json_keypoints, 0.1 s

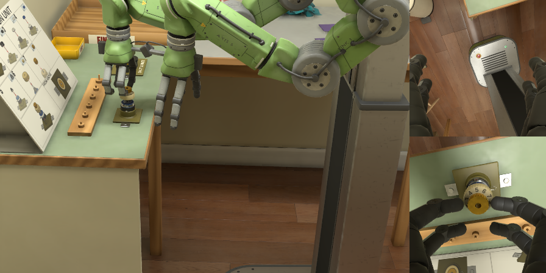R 496 -122 71, 0 0 -100, 20 98 0, 30, tips 18 -23 130, 18 23 131, -18 23 131, -18 -23 130. L 344 118 147, 4 -8 -100, -34 -94 6, 126, tips 18 74 147, 18 -74 147, -18 -74 147, -18 74 147. Base. Camera 329 1454 795, -3 -88 -48, -100 2 2
{"right": {"points": [496.3, -122.1, 190.7, 491.1, -146.4, 70.7, 501.2, -97.3, 70.7], "thumb": [18.1, -23.2, 130.3], "index": [18.4, 23.0, 130.8], "middle": [-18.4, 22.8, 130.6], "ring": [-18.4, -22.9, 130.4]}, "left": {"points": [339.3, 128.1, 266.6, 318.8, 49.9, 151.7, 368.9, 186.8, 142.4], "thumb": [18.4, 74.0, 146.6], "index": [18.4, -74.1, 146.5], "middle": [-18.4, -74.1, 146.5], "ring": [-18.4, 74.1, 146.5]}, "base": [0.0, 0.0, 0.000]}

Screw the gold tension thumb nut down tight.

{"right": {"points": [495.6, -112.4, 190.8, 502.9, -136.2, 70.8, 487.5, -88.7, 70.9], "thumb": [18.1, -23.3, 130.8], "index": [18.4, 22.7, 130.6], "middle": [-18.4, 22.4, 130.4], "ring": [-18.4, -22.6, 130.3]}, "left": {"points": [339.2, 128.0, 266.7, 318.6, 49.9, 151.7, 368.6, 186.8, 142.5]}, "base": [-0.1, 0.1, 0.000]}
